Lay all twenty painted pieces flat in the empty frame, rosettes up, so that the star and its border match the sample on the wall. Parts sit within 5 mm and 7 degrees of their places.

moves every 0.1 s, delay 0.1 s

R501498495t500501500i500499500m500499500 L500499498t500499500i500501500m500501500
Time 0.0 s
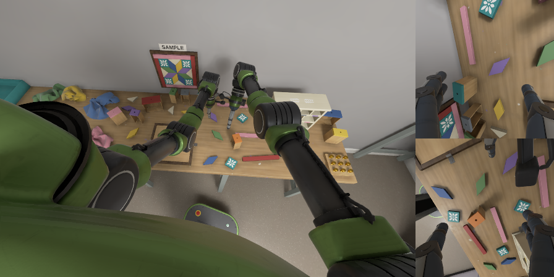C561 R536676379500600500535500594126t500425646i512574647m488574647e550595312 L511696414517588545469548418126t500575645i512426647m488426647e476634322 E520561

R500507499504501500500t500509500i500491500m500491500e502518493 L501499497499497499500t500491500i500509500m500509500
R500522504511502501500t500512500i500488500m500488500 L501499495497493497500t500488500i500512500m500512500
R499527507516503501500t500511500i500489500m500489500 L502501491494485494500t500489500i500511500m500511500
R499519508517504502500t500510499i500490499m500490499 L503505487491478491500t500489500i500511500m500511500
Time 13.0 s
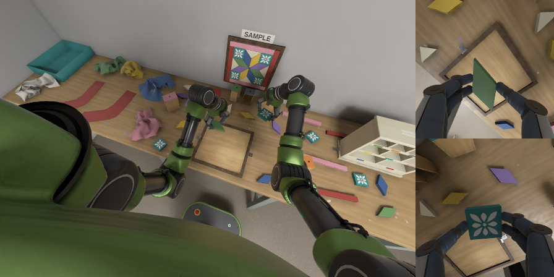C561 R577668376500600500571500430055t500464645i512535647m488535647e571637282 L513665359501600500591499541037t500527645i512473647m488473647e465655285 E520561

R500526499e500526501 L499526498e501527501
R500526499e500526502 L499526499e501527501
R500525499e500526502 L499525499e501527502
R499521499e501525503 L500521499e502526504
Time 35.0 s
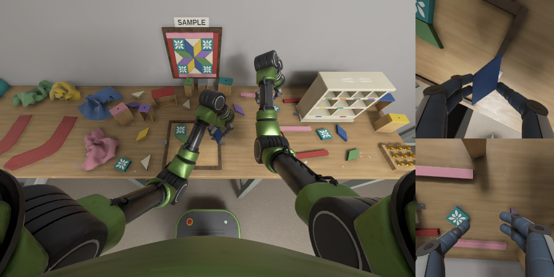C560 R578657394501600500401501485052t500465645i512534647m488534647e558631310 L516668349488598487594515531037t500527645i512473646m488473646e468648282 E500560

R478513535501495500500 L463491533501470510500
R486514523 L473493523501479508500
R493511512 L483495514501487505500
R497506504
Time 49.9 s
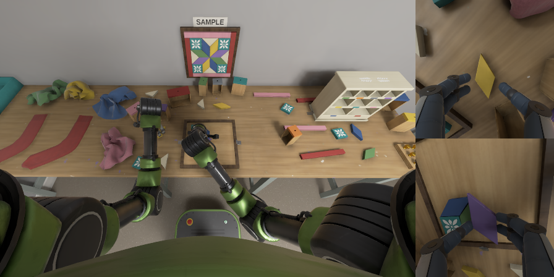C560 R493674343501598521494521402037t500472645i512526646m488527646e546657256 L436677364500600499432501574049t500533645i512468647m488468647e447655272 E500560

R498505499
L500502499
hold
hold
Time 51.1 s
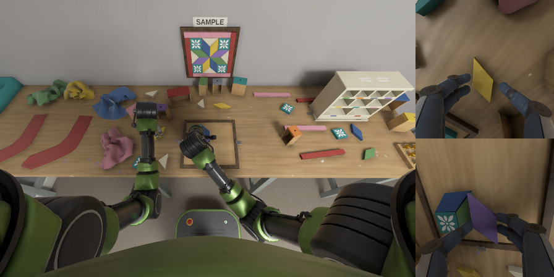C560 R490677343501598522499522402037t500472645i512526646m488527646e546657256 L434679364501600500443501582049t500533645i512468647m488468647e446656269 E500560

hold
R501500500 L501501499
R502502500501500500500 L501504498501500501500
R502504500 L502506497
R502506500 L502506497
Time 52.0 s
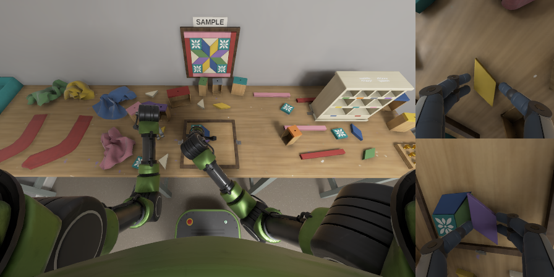C560 R491680344501597523499523403037t500472645i512526646m488527646e547658255 L435682363500600500444500583049t500533645i512468647m488468647e446656267 E500560

R500505500 L500506499
L500506499
L500505499
hold
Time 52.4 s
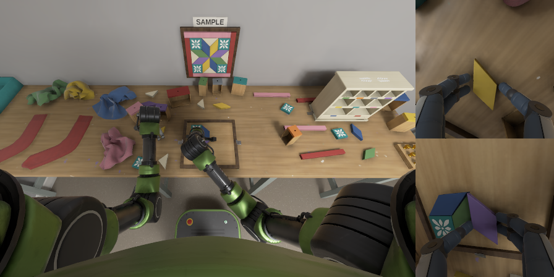C560 R491682344501597523499523403037t500472645i512526646m488527646e547658255 L435685363500600500444500583049t500533645i512468647m488468647e447656266 E500560

hold
L501499499
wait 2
Rt500506499i500495499m500495499 Lt500495500i500505500m500505500
Rt500501500i500499500m500499500
Rt500499500i500501500m500501500 Lt500495500i500505500m500505500
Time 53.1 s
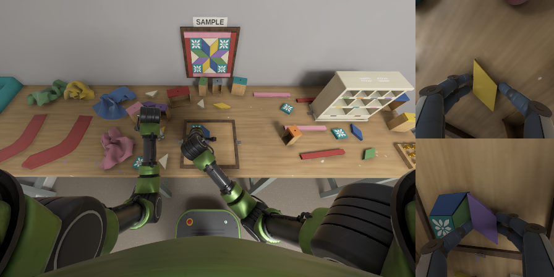C560 R491682344501597523499523403037t500472645i512526646m488527646e547658255 L435685363500600500444500583049t500533645i512468647m488468647e447656266 E500560

Rt500498500i500503500m500503500 Lt500495500i500505500m500505500
Rt500497500i500504500m500504500 Lt500498500i500505500m500505500
Rt500497500 Lt500499500i500501500m500501500
Ri500503500m500503500 Lt500495499i500503499m500503499
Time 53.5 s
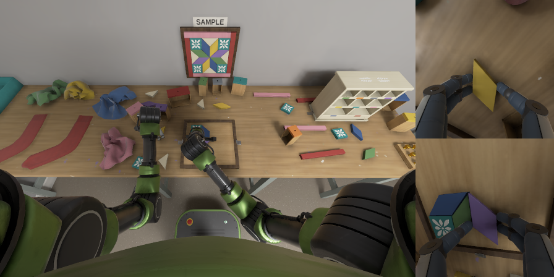C560 R491682344501597523499523403042t500470645i512529646m488529646e547658255 L435685363500600500444500583039t500529646i512473647m488473647e447656266 E500560

Rt500498500 Lt500491497i500506498m500505498
R501499500 Lt500489497i500507498m500507498
R501499501i500501500 Li500507498
R501499503 Li500509498m500508498
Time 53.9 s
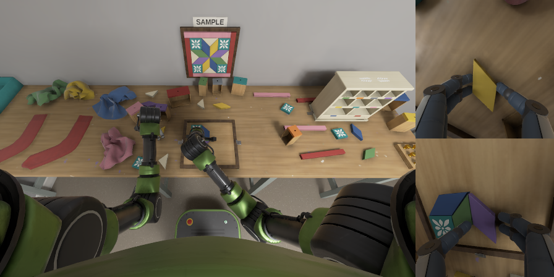C560 R491682344501597523499523403047t500468645i512532646m488532646e547658255 L435685363500600500444500583037t500528645i512473647m488473646e447656266 E500560

R500499503
R500499503m500501500
hold
R501497500 L500497499
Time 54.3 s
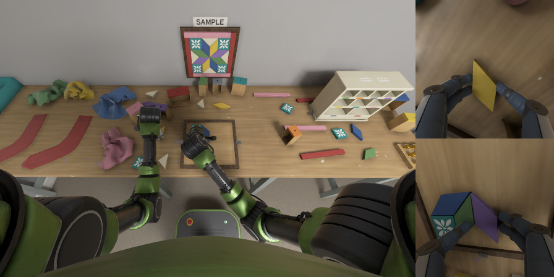C560 R491682345501597523499523403048t500467645i512532646m488532646e547657255 L435685363500600500444500583037t500527645i512473647m488473646e447656266 E500560

R501493499 L500495499
R501488498 L501492499
R500482498 L501490499
R504479500 L501486499
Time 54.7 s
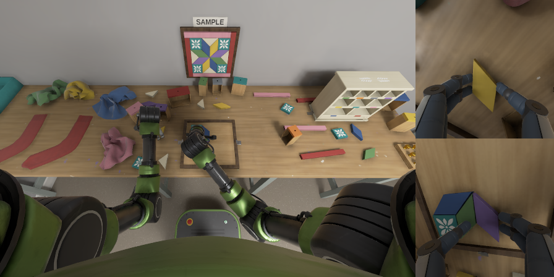C560 R491680345501597523499523403048t500467645i512532646m488533646e546657256 L435684363500600500444500583037t500527645i512473647m488473646e446656266 E500560

R516478506499503501500 L500481499
R531482514499506502500 L504478499
R548486522498510502500 L514479499501499501500
R560490528497512503500 L529483499502498502500
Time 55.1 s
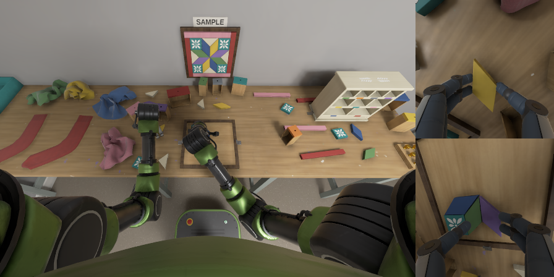C560 R495673347501598522496522403048t500467645i512532646m488533646e546657258 L435679363500600500444500583037t500527645i512473647m488473646e447656268 E500560

R571491532497514503500 L545488498503497503500
R577493535497515503500 L558492497503497503500
R580494536497516502500 L568494497504497504500
R581496537496516502500 L574495497505496504500
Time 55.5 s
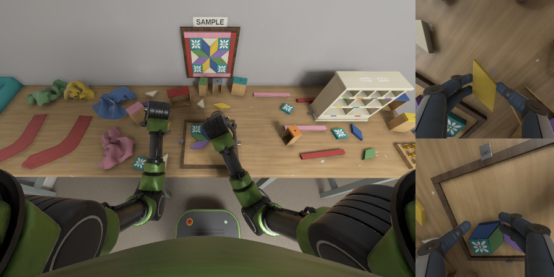C560 R516671357500598518481518403048t500467645i512532646m488533646e549657261 L447675363497600503442496581037t500527645i512473647m488473646e450656269 E500560

R581497538496516502500 L577496497505496504500
R581498538496515502500 L578497497505495504500
R580498537497514501500 L578497497505495504500
R580499537497513501500 L577498496505495504500
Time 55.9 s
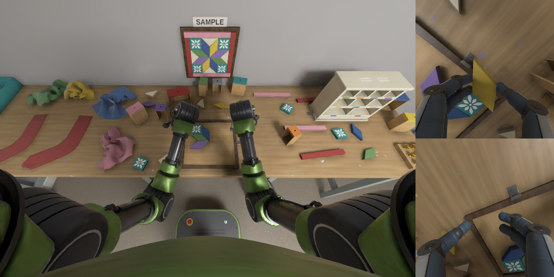C560 R539670368500599514465513407048t500467645i512532646m488533646e552655270 L468673362493599508439490579037t500527645i512473647m488473646e457655270 E500560

R580499537497513500500 L574499496505495503500
R580500537497512500500 L570500496505495503500
R580501538497511500500 L561503497505495502500
R580502538497510500500 L550505498504495502500
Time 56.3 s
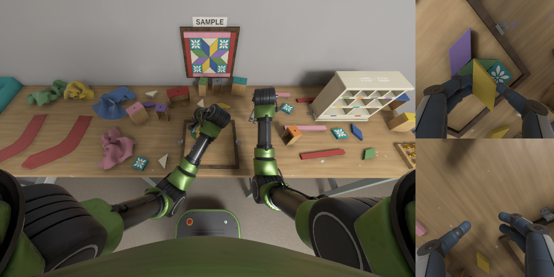C560 R565670380500600510452508413048t500467645i512532646m488533646e558651282 L493673361487598513435482574037t500527645i512473647m488473646e468651274 E500560

R580503537496509500500 L534509498
R578504537497509500500 L520510498
R575505535497508500500 L509509499
R570507533497506500500
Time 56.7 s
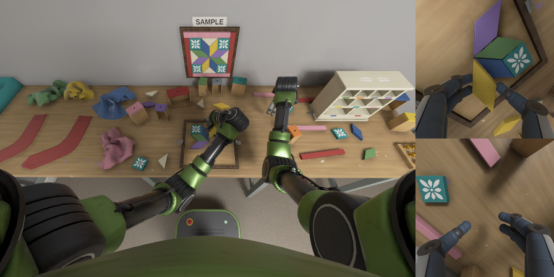C560 R595671394500600504441503419048t500467645i512532646m488533646e568642297 L509676361484597516432477570037t500527645i512473647m488473646e475648277 E500560

R561508528498505499500
R549510523498504499500
R534510517
R521509511
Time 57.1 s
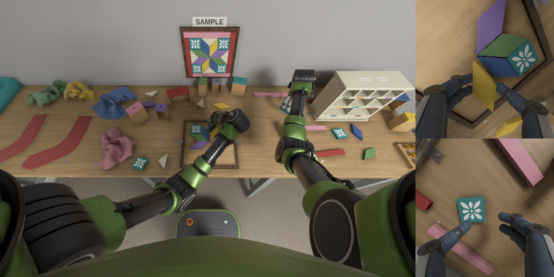C560 R615674403500600501436500423048t500467645i512532646m488533646e578629309 L510677361484597516432478570037t500527645i512473647m488473646e475648276 E500560

R510506505
R504504502
R500501500
hold
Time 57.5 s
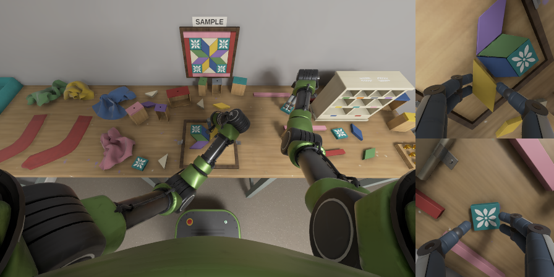C560 R623677407500600500435500424048t500467645i512532646m488533646e581624312 L510677360484597516432478570037t500527645i512473647m488473646e475648276 E500560

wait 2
L499499499501500500500
R497499498 L498500499
R497498498 L497500499
hold
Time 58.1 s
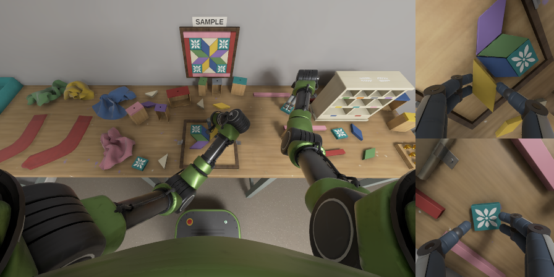C560 R623678407500600500435501424048t500467645i512532646m488533646e581624312 L510677360484597517432477570037t500527645i512473647m488473646e475648276 E500560

L498499499
hold
hold
R499499499t500494500i500506500m500505500
R499501499t500489500i500510500m500510500 L500500499
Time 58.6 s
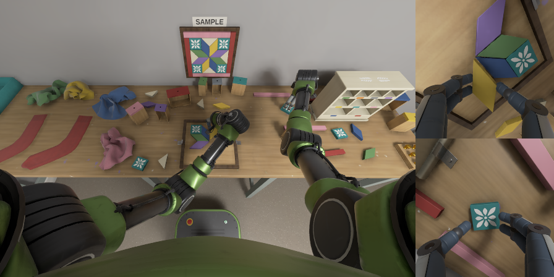C560 R622677407500600500435500424048t500467645i512532646m488533646e581625312 L510677360484597517432477570037t500527645i512473647m488473646e475648276 E500560

R498503499 L500502500
R498503498 L500504500
R498503498500501500500i500503500 L500506500
R498503498 L499507499
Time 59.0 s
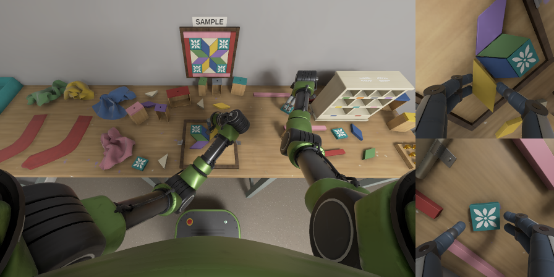C560 R622678407500600500435501424067t500457645i512541646m488541646e581625312 L510678361484597517432477570037t500527645i512473647m488473646e475648276 E500560

R498503499 L499507499
R498503499 L499507499
R499503499 L499506499
R499504499 L498504499
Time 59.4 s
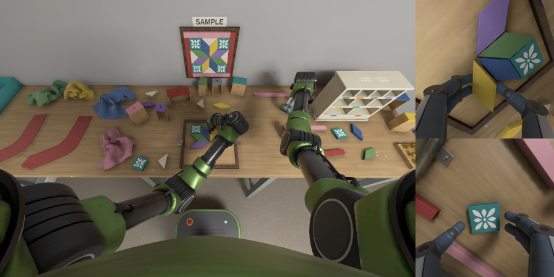C560 R622680407500600500434500425069t500456645i512542646m488542646e581625312 L510681361484597517432477570037t500527645i512473647m488473646e474649276 E500560

R499505498
R499506498 L497500499
R499506498
R499506499
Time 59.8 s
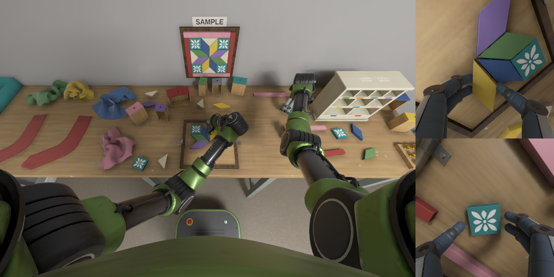C560 R622682407500600500434500425069t500456645i512542646m488542646e581625312 L510682361484597517432477570037t500527645i512473647m488473646e474649275 E500560

R499506499
R499505499
hold
hold
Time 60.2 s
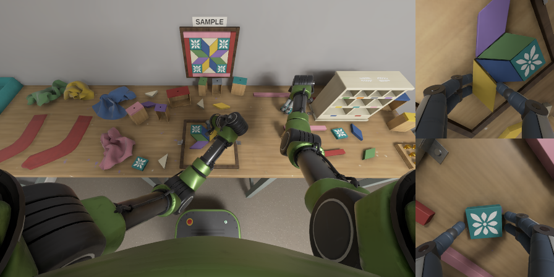C560 R622685407500600500434500425069t500456645i512542646m488542646e581625312 L509682361484597517432477570037t500527645i512473647m488473646e474649275 E500560

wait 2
Rt500505500i500495500m500495500 Lt500495499i500504499m500504499
Lt500501500i500501500m500501500
Rt500505500i500495500m500495500 Lt500502500i500498500m500498500
Rt500505500i500495500m500495500 Lt500503500i500497500m500497500
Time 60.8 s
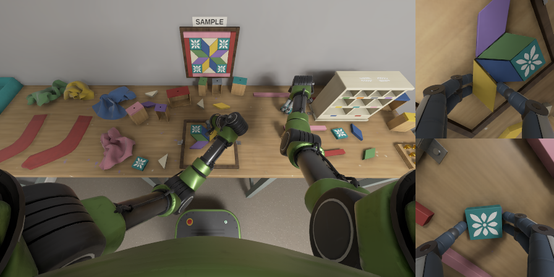C560 R622685407500600500434500425062t500460645i512539646m488539646e581625312 L509682361484597517432477570039t500529645i512473647m488473646e474649275 E500560

Rt500505500i500495500m500495500 Lt500503500i500496500m500496500
Ri500495500m500495500 Lt500503500i500496500m500496500
Rt500501500i500499500m500499500
Rt500505500i500497500m500497500 Lt500502500
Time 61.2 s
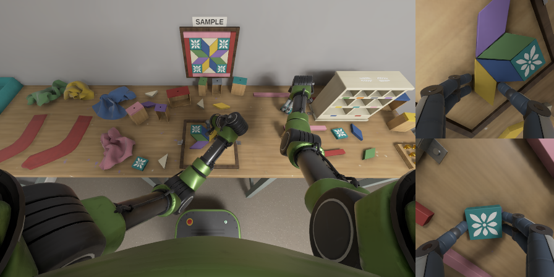C560 R622685407500600500434500425056t500463645i512536647m488536646e581625312 L509682361484597517432477570045t500531645i512469647m488469646e474649275 E500560

Rt500510499i500494499m500494499
Rt500511498i500493499m500493499
Ri500491499m500491499 L498499500
L497499501
L496499502
Rt500510499 L496499502
L497499501499500500500
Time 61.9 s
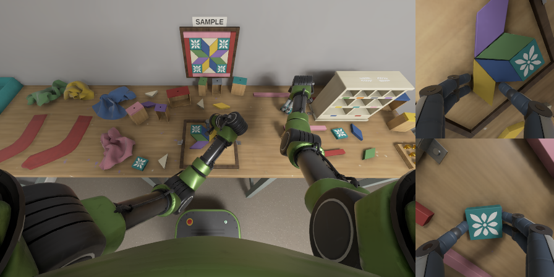C560 R622685407500600500434500425055t500464645i512536647m488536646e581625312 L509682361484597517432477570048t500533645i512468647m488468646e474649276 E500560

L498498500
R499498499 L499496499
R499497499 L499492499
R499496499 L499486499
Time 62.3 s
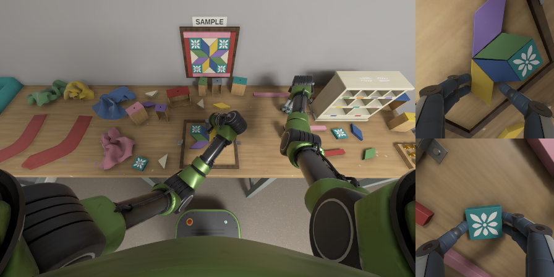C560 R622685407500600500434500425055t500464645i512535647m488536646e581625312 L508681362484597516432478570048t500533645i512468647m488468646e474649276 E500560

R499494499 L500480498
R499491498 L499473498
R499488498 L499465499
R499484498 L492458503
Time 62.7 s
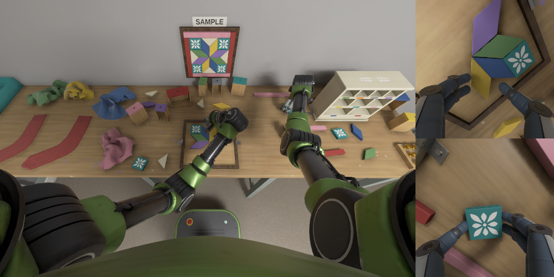C560 R622684407500600500434500425055t500464645i512535647m488536646e581625312 L509677362484597516432478570048t500533645i512468647m488468646e475648277 E500560

R499479499 L481452510499501499500
R492478497500499500500 L465454519498502498500
R482480493500497500500 L448462528497503498500
R466485486499495500500 L436473534497504498500
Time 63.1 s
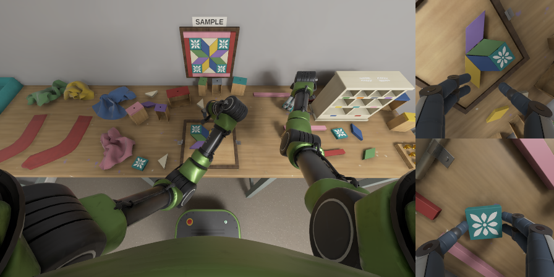C560 R622679407500600500434500425055t500464645i512535647m488536646e580625312 L505663363485598516432478570048t500533645i512468647m488468646e475646281 E500560

R452490480499493500500 L430481538497505498500
R440493475500491500500 L428488539496506497500
R432496472500489500500 L427492539496506497500
R427497470500487500500 L427495539496507497500
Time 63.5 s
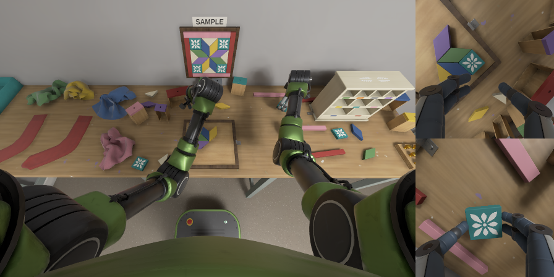C560 R608674402500600500440500420055t500464645i512535647m488536646e574634305 L483654376489599511436484575048t500533645i512468647m488468646e468645289 E500560

R425498469499487500500 L427497540497507498500
R424498469499486500500 L427499540497508498500
R424499469499485500500 L427501540497508497500
R424499469500485501500 L427503539497509497500
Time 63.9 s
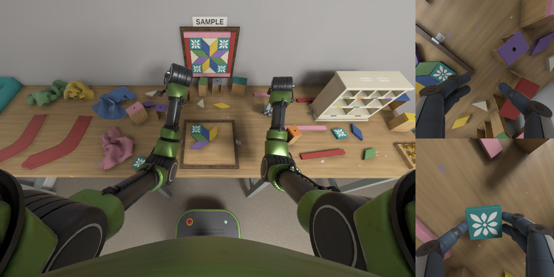C560 R585674392501600500452501412055t500464645i512535647m488536646e564643295 L460653390492599507442490581048t500533645i512468647m488468646e458641298 E500560

R424499469500484501500 L428505539497509497500
R425499469500484501500 L429509539497510497500
R425500469499483500500 L430513539498510497500
R427501470499483500500 L434522537498510497500
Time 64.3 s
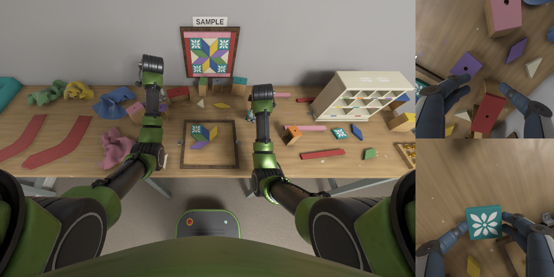C560 R563674384501600501466501406055t500464645i512535647m488536646e556649285 L439655402496600503449495586048t500533645i512468647m488468646e447635307 E500560

R429502470499483500500 L442532532498509497500
R435503472499484501500 L456541524499507498500
R443504476500485501500 L473547515500505499500
R456507481500488501500 L487544507
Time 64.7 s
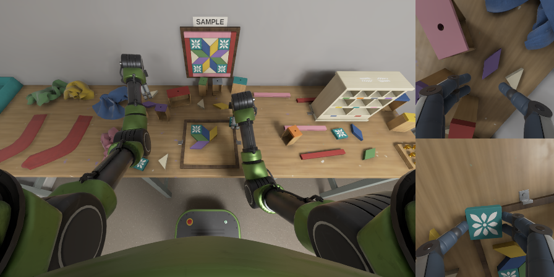C560 R539674374502600500485500401055t500464645i512535647m488536646e550652277 L418663414500600500459500591048t500533645i512468647m488468646e436626315 E500560

R471510487500492501500 L497535502
R484510492 L501524499
R493508496 L502513499
R498504498 L502506499
